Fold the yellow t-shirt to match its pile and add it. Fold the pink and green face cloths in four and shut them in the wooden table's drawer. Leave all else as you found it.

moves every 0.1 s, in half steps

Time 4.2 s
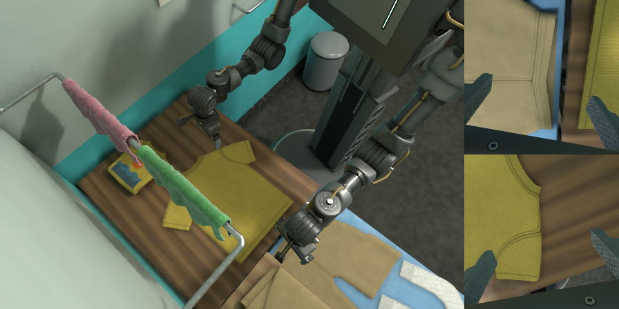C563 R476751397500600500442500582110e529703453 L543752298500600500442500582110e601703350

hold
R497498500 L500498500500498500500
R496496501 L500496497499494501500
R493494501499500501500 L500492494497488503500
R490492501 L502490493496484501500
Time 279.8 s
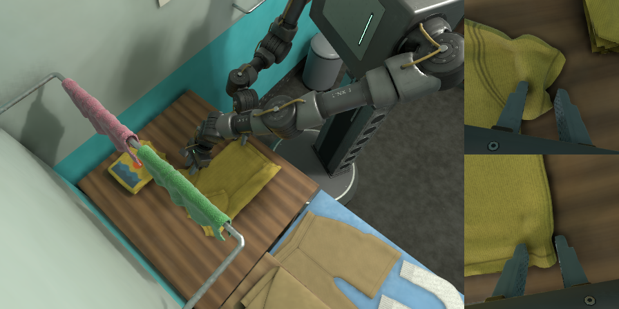C563 R504780407489597479427506568032e541725481 L456779376457587477460504591032e536685372

R500502500 L497502500
R499504499 L497504500
R499506499 L499504499
L499504499
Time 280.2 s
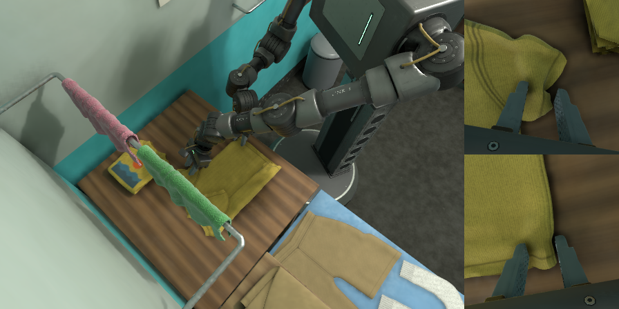C563 R504781407489597479427506568032e540725482 L455780376457587477460504591032e536685374

R500506500 L499504499
L499504499
R500504500 L497502500
R499506499 L497502500
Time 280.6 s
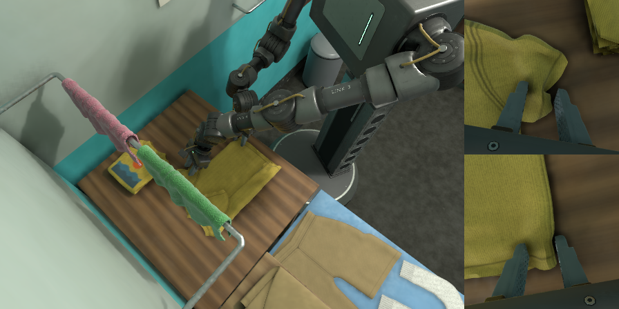C563 R504781407489597480427506568032e539725482 L455781376457587477460504591032e536685377

hold
hold
R499506499500500500491 L499502499500500500490
L499504499
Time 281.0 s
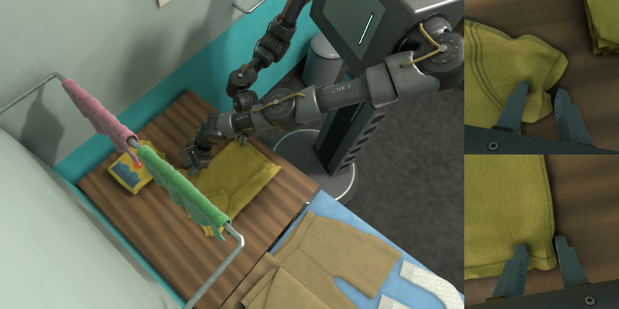C563 R504781407489597480427505568032e539725482 L455781376457587477460504592032e536685378

R500504500 L496504498
L497504500
R500504500 L500506500
hold
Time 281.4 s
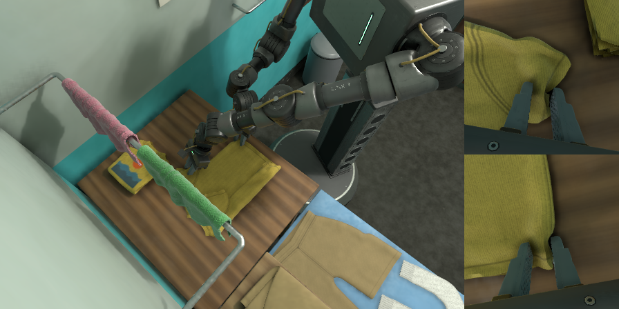C563 R504781407489597479427506568023e539725482 L454781376457587477460504591022e536685381

R500506500
hold
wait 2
R500506500500500500490 L500506500500500500490
hold
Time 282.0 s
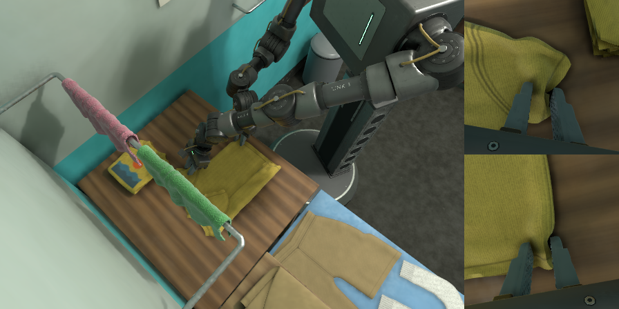C563 R504781407489597479427506568015e539725483 L454781376456587476460505591022e536685382

L500506500501500499500
hold
hold
hold
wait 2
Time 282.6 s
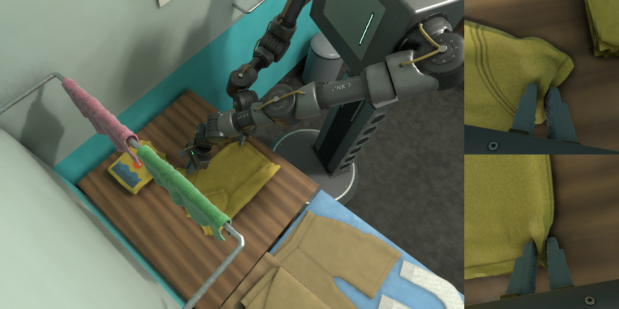C563 R504781407489597479427506568013e539725483 L454781375457587477460505591013e536685382

R499506501501500499493 L500506503501500499494
R499506501501500499493 L500506503501500499494
R499506501500500500493 L500506503500500500494
hold
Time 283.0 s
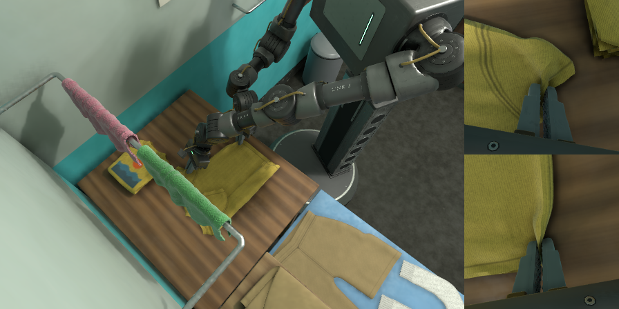C563 R504781407489597479427507568005e539725482 L454781375457587476459505591006e536685382

hold
R497506503503500500500
hold
R499506501 L501506501501502499490
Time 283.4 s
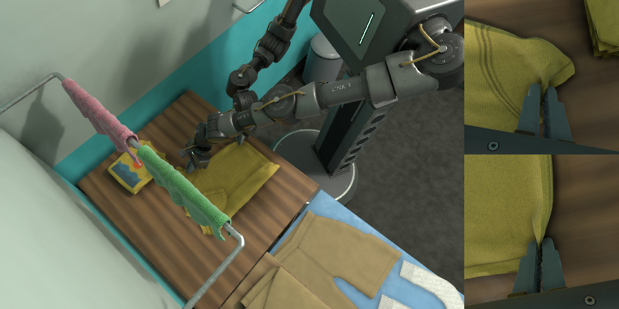C563 R504781407489597479426506568004e539725482 L454781375457587476459505591006e536685382

hold
hold
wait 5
L501508501
hold
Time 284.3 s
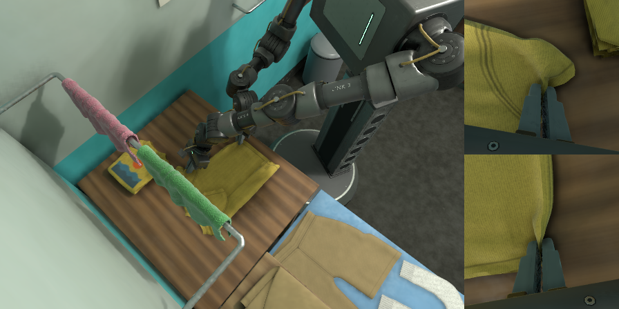C563 R504781407489597479426506568004e539725482 L454781375457587476460505591005e536685382

L501506501
R499508501
hold
R500506503
hold
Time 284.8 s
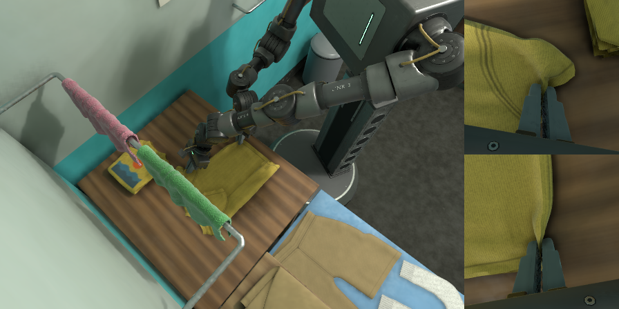C563 R504781407489597479427506568004e539725482 L454781375457587476460505591005e536685382

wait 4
R499508501
hold
R499506501
hold
hold
L501508501
hold
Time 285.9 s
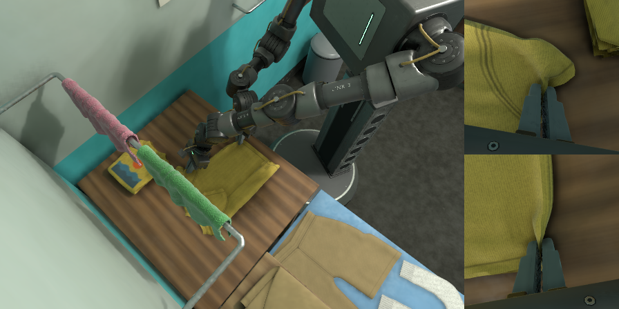C563 R504781407489597479426506568004e539725482 L454781375457587476460505592005e536685382

L501506501
hold
hold
hold
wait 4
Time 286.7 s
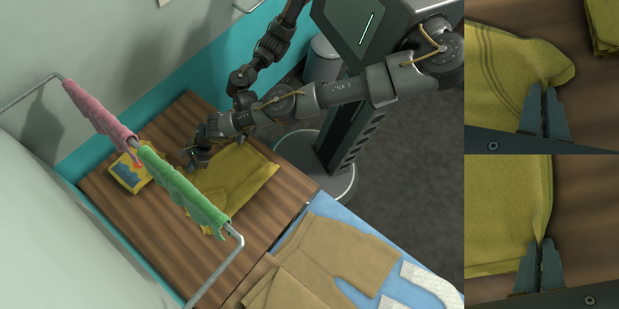C563 R504781407489597480426506568004e539725482 L454781375457587476460505591005e536685382

L501508501
hold
hold
L501506501
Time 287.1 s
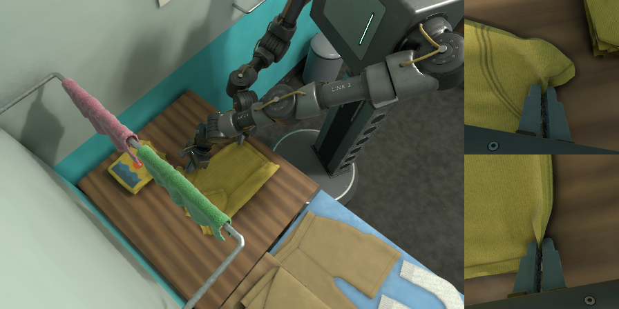C563 R504781407489597480426506568004e539725482 L454781375457587476460505591005e536685382

hold
hold
hold
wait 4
R499502501501500501500 L499490501507496502500e494496449
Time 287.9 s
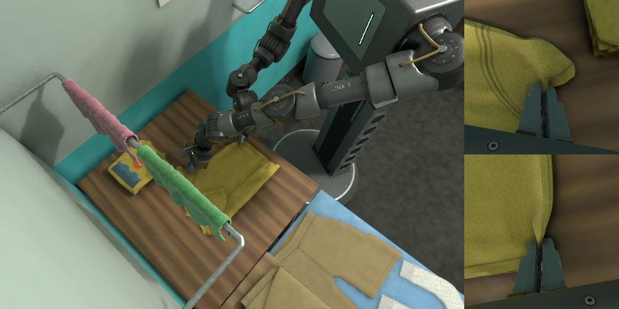C563 R504781407489597480426506568004e539725482 L454780376457587477460504591005e536685382

R501496501501500504500 L504478499510490502500e492490408
R501492499503500506495 L512472489508488500500
R504488496503500506500 L515468489510490502500
R504486496503500506500 L515464489510490502500
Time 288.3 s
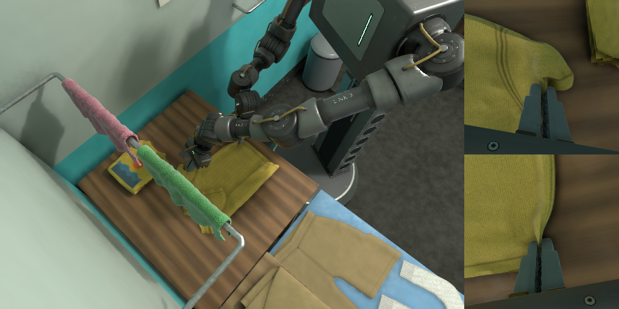C563 R504779407485597481426502568003e540725482 L456774374457588480453497588005e535683363

R506488497503500506500 L516470488510488502500
R507490493503500506500 L518472484511486503500
R510490491504500507500 L524472476514484504500
R513490488505500509500 L530472468514482504500
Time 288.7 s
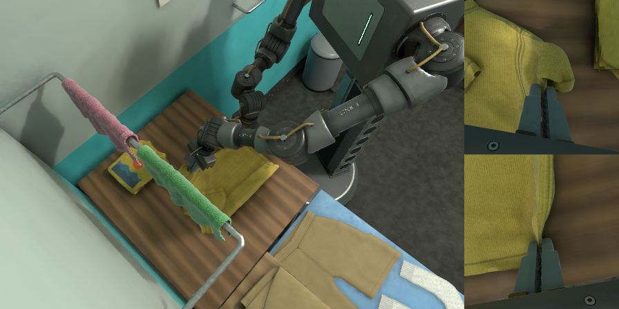C563 R506777405480597484426497568003e540725482 L460768370457589483444489582005e538682349

R516490485505500509500 L537476464514482504500
R518492484502500509500 L540482464515482505500e535504431
R518494484502498509500 L539488465514482506500e536504435
R516498485505498509500 L537498467514482506500
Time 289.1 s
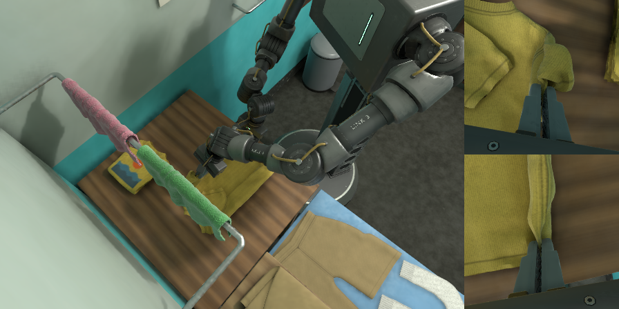C563 R510776402474596486426490567003e538724481 L469764362455588486434478572005e545683334

R518500487505500509500 L536506468514484506500
R516502485505500509500 L536510468515486508500
R515504487504500507500 L536516471514486509500
R513506488505500506500 L531518472514486509500
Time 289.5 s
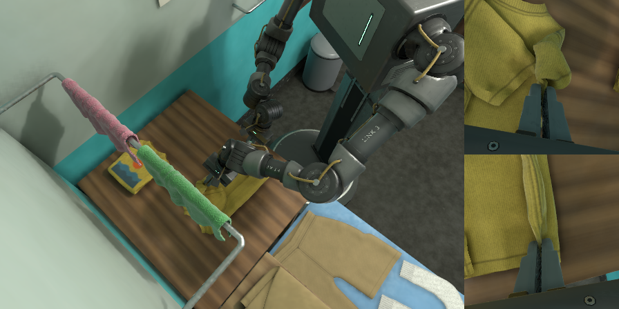C563 R513776399468594490427483566003e535723478 L476767356452587490428467561004e555687323

R512506492507500507500 L527520476514486509500
R510506493504500507500 L522520480512488508500
R509506492503500506500 L519522483508492506500
R507506493503500506500 L516522485508494506500
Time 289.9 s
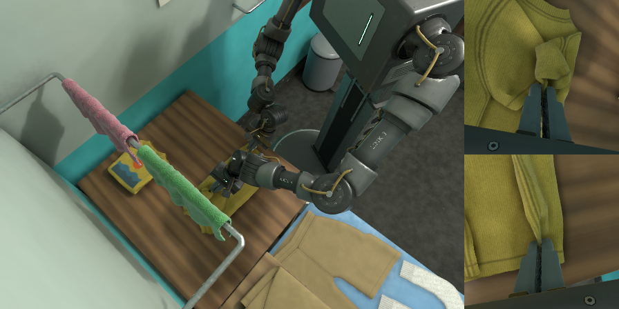C563 R515778397464593493428477566003e533721475 L481771351448585493426459553004e564690318

R506506495503498506500 L515524489508494506500e523508487
R504506496503498506500 L512526489507494507500
R504508496504500504500 L509524492507494507500
R504506499503500503500 L504516496
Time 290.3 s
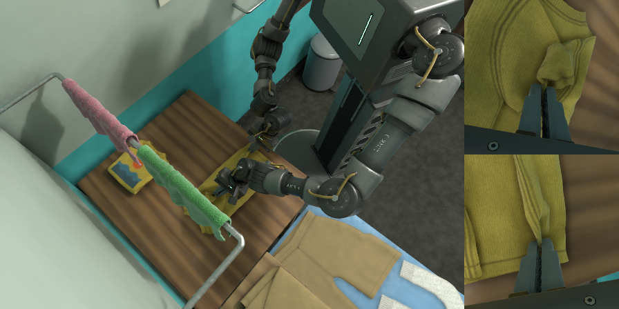C563 R516779396460592495429473565003e531720472 L483776349444583495426453547004e569693316

L501506499
R499500501
hold
hold
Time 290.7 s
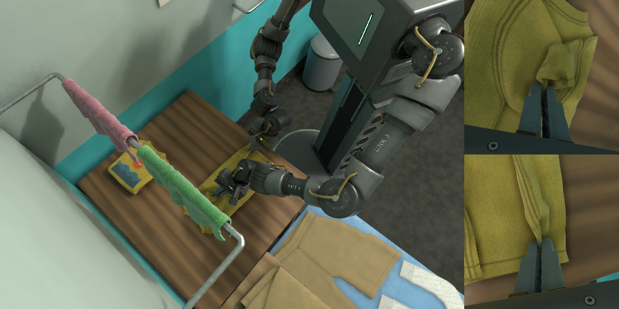C563 R516779396460592495429473565003e531719472 L483777350444583495426453547004e569693316

hold
hold
hold
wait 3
R501496499500500500523 L501496499499500499522
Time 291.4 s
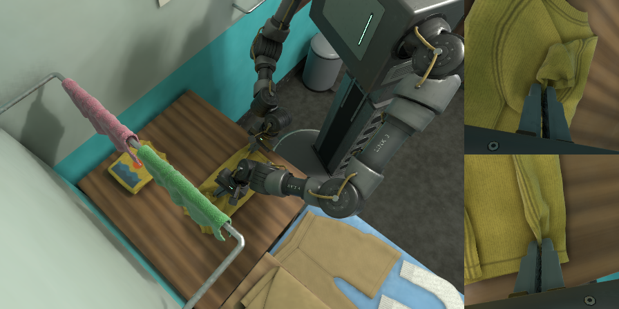C563 R516779396460592495429473565003e531719472 L483777349444583495426453547004e569693316

R501494499499500499500 L501494499
R501494499497500497500 L501494499499500496500
R501494499 L501494499
R503494497499500499500 L500494497497498497500
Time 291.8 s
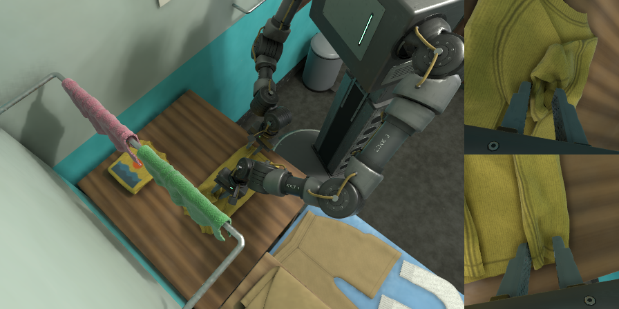C563 R516778396461592494429474565026e531720473 L483775349446584495425455548026e569692316

R506496497499500499500 L503496495497498497500
R507498496497500497500 L505498493497500497500
R507500493497500497500 L506500489497500497500
R509500492497500497500 L509500484496500496500
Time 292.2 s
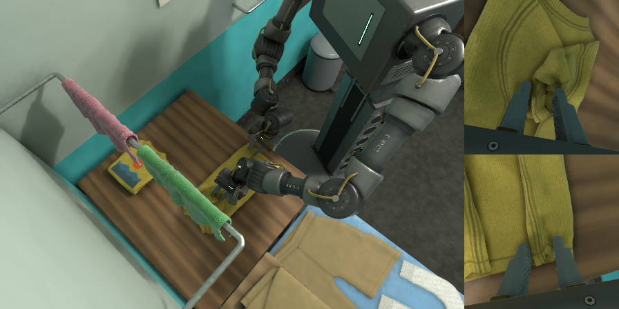C563 R518777395463593492428477566026e533720473 L484775348448585492423457548026e568692315

R510500491497500497500 L511500479496500496500
R513500488497500497500 L513500475495498497500
R513500488497500497500 L514500474495498497500
R513498488 L517502474496500496500e505490488
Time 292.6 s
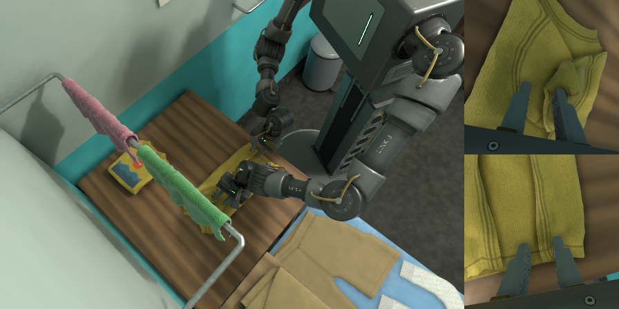C563 R520777392465593490428480566026e534721471 L487775342450586489422461549026e570691313

R512498489496500498500 L517500474496500496500e505488488
R509498492496500498500 L518500475495500497500e506492489
R504498496497500497500 L519500480496500496500
R504492499496500496500 L521492487496504496500
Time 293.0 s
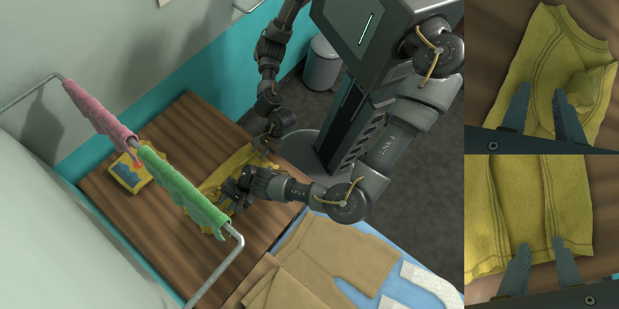C563 R522777391466593489427482566026e534720471 L490775337453587486421465550026e571689311

R504484502496500496500 L523482490496510496500
R505474506496500496500 L527470497495512494500
R505464509496500496500 L532458503496512496500
R505456512496500496500 L535448506497512494500
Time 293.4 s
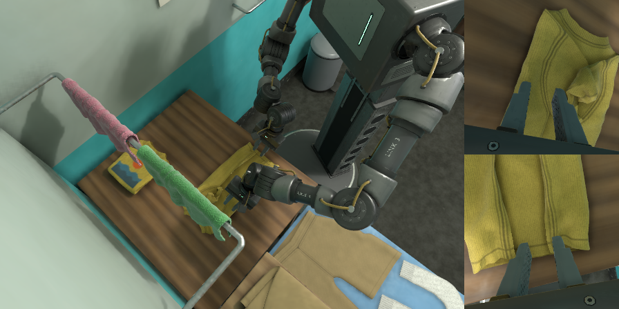C563 R523772392470594485427487567026e539723473 L496769336455588487424469557026e575686306

R504456513496500496500 L535450509497512494500
R501472510 L519466507497508497500
L508490503e496488496
R497500500 Le493492498
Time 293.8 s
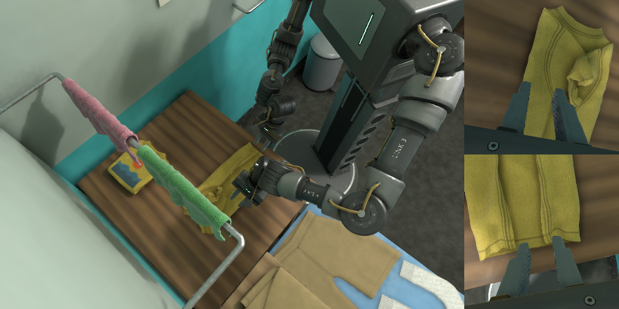C563 R524766394472595484427490567026e547725474 L501762338456589488427472562026e576682303

hold
hold
L470498514500500497500
L439500525500502497500
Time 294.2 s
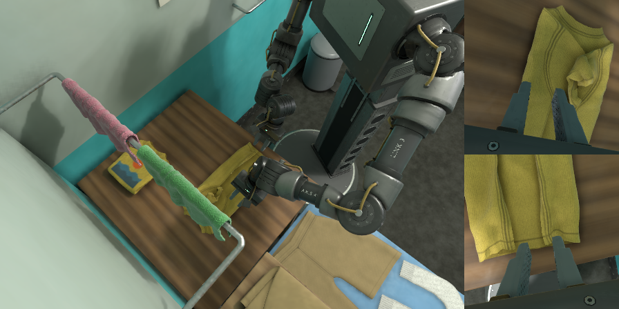C563 R523766393472594484427489567026e546725474 L499762338457589488427473562026e573682304

L423502531500504497500
L429502529500504497500
L438502529499502496500
L445502528500502497500
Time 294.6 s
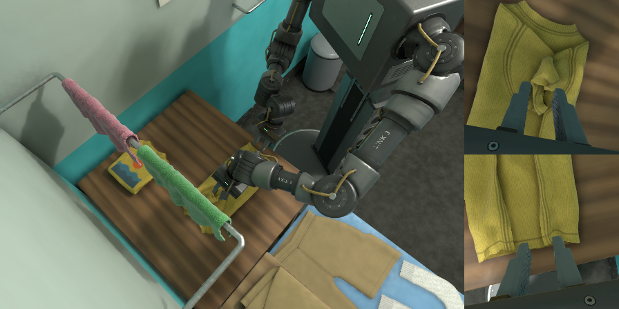C563 R523766393472595484427490567026e546725474 L484763345459591489427475564026e560682314

L450502529500504497500
L455506527500504497500
L456514529499502496500e456496550
L459524529497500497500e456498556
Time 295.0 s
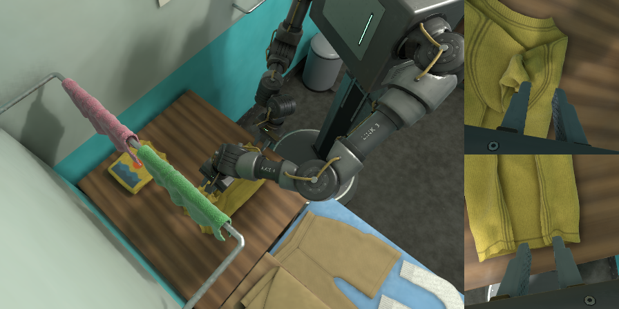C563 R523766393472594484427489567026e546725474 L474765351461592490428477566026e551682324

L467532527496500498500
L479536519497500497500
L491536508
L499532501
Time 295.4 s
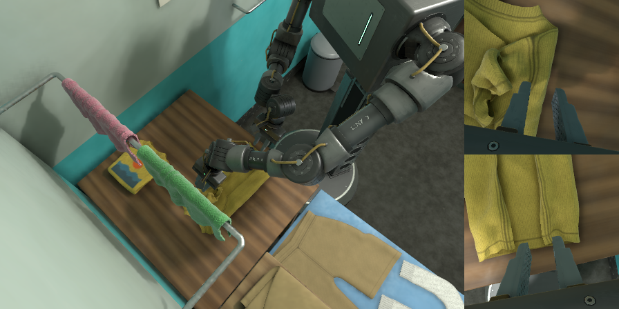C563 R523766394472594484427490567026e546725474 L469772355463592489428479566026e546684335

L503526497
L503520497
L509512495
L510506491
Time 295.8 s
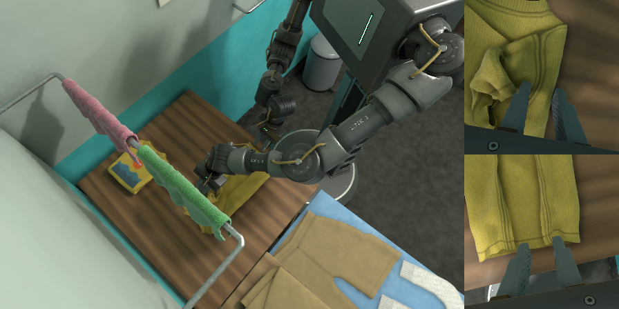C563 R523766393472595484427490567026e546725474 L469777354463592489428479566026e547686336

L515502484
L521502481
L524500476
L525500474
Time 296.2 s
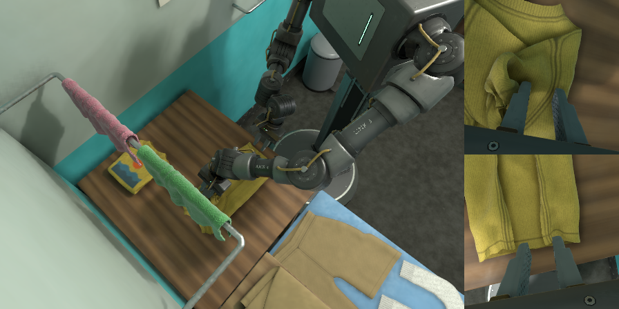C563 R523766393472595484427490567026e546725474 L473777350463592489428479566026e550687331

L525500474
L527500476e519496470
L525500477e516494473
L522500477
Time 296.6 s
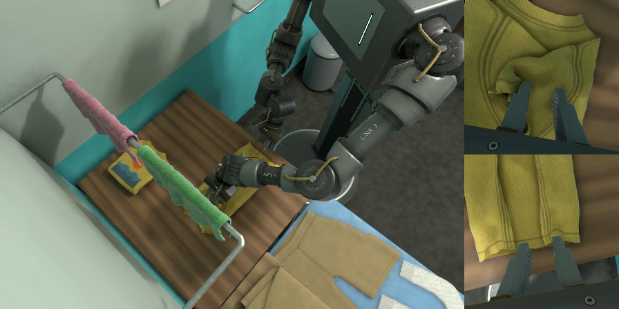C563 R523766393472595484427490567026e546725474 L479777345463592488428479566026e554686324

L522500477
L524500479
L524500479
L524500479
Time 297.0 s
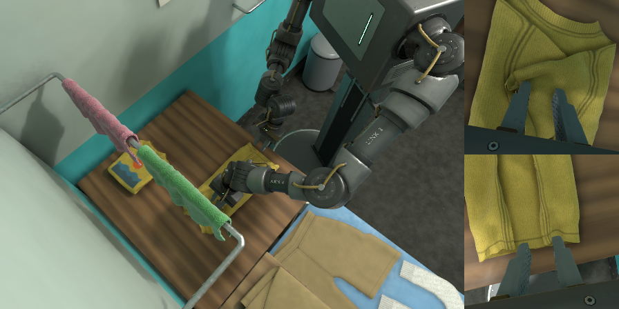C563 R523766393472595484427490567026e546725474 L484777340463592488428479566026e559686319

L522500477
L524498476
L525490483500504500500
L530482486500508500500
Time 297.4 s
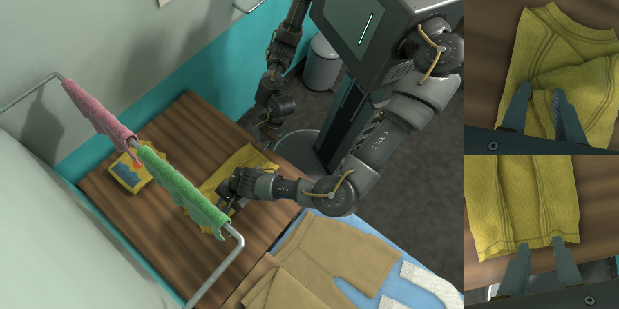C563 R523766393472595484427490567026e546725474 L489776336463592489428479567026e564685313

L534466493500510500500e526478463
L540452496500510500500e528470459
L541442501500508500500e528468459
L542444502500508500500e527472465
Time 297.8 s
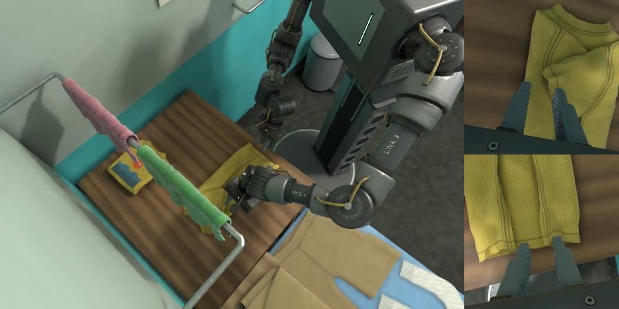C563 R523766393472595484427489567026e546725474 L497767335462592491433479571026e571680305

L525462501500506500500
L508486500
hold
hold
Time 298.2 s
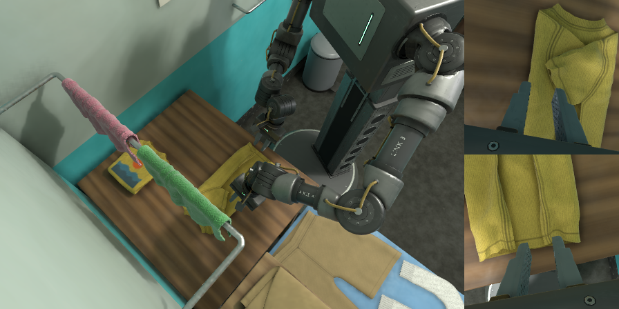C563 R523766393472594484427489567026e546725474 L500762335461592492435479573026e573677302

hold
hold
L500500503
R500500503 L498500504 B500500502
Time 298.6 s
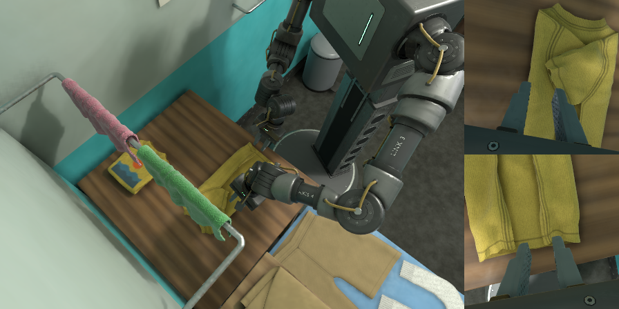C563 R523766393472594484427489567026e546725474 L500762335461592492435479573026e573678302

R498500504 L496500504 B500500504
R497500505500502500500 L496500504500502500500 B500500507
R497500505 L494498505 B500500509
R495500507500502500500 L492498510500502500500 B500500511
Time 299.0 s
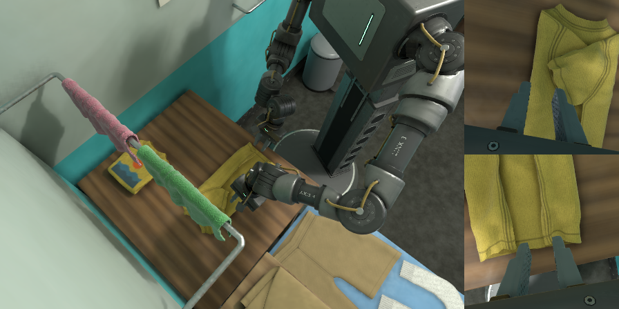C563 R524766393472595483426490566026e546726474 L501762334462592492434479572026e574678302

R495500510500504500500 L488500514500504500500 B500500513
R494500514500506500500 L483500518500504500500 B500500515
R491500516500506500500 L479500519500506500500 B500500516
R489500518500506500500 L476498521500506500500 B500500518
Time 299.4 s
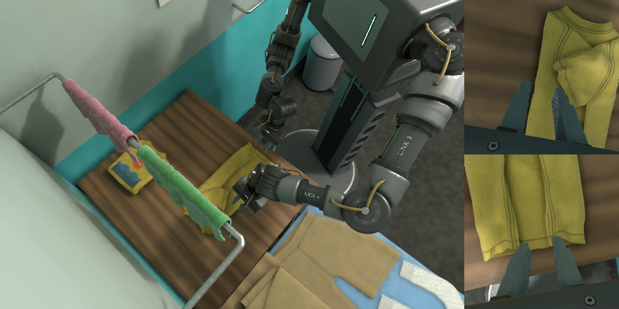C563 R524766392472595483425490566026e545726473 L503762333462592491433479572026e577678303

R488500519500506500500 L475500526500506500500 B500500520
R489500521500506500500 L473500527500506500500 B500500520
R489500523500508500500 L470500530500508500500 B500500521
R486500526500508500500 L469498531500510500500e465496521 B500500522
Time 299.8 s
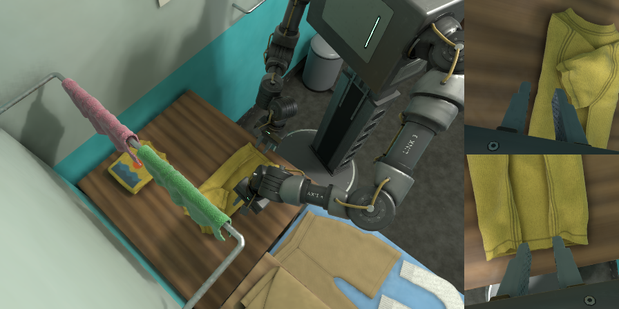C563 R525766391472595483425490565026e544727472 L503762331462592491432479571026e580679305

R483500526500508500500 L468498534500510500500 B500500523
R483500526500510500500 L466500534500508500500 B500500523
R484500527500510500500e509504516 L464500535500508500500 B500500524
R483500529501510501500e509504516 L463498536500510500500 B500500523
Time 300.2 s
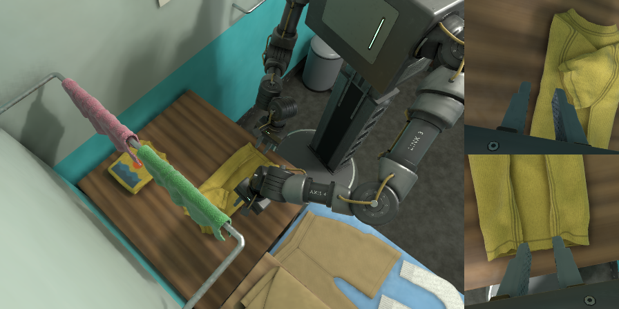C563 R525766390473595483424490564026e543728472 L504762331462592491432479570026e582679308

R483500529501510501500 L464498538500510500500 B500500523
R483500529500510500500 L463500536500510500500 B500500523
R483500529500510500500 L464500535500510500500 B500500522
R484498527500508500500 L464500535500510500500 B500500521
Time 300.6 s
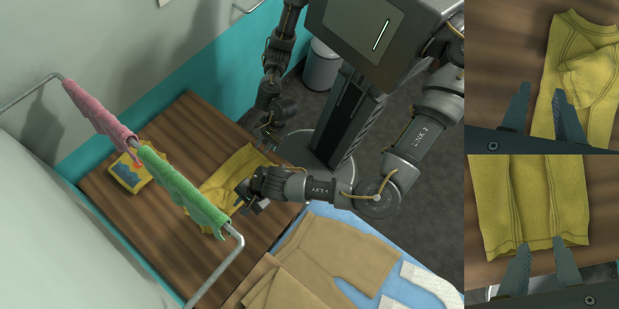C563 R525766390472595483424490565026e542729471 L504762331462592491432479571026e584679311

R484500527500508500500 L467500535500508500500 B500500520
R484500527500510500500 L468500534499508501500e466494522 B500500519
R485500525500510500500 L469498531499508501500 B500500518
R488500522500508500500 L469498528500508500500 B500500516
